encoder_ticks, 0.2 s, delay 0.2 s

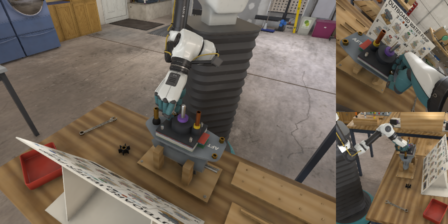R joints 6 10 109 -15 -87 40, 444 -342 191, 0 0 -100, 75 -66 0, 8, tips 17 30 106, 18 64 108, 6 43 74, -10 40 66, -21 39 60. Torso joints 450. Base. Camera 890 -466 562, -77 18 -61, 22 98 1
2120,2159,3290,1881,1057,2501,8,17,30,106,18,64,108,6,43,74,-10,40,66,-21,39,60,450,0,0,2048

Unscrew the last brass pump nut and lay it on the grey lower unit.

2232,2060,3124,1632,898,2844,1,17,35,106,18,59,108,6,43,74,-10,40,66,-21,39,60,450,0,0,2048
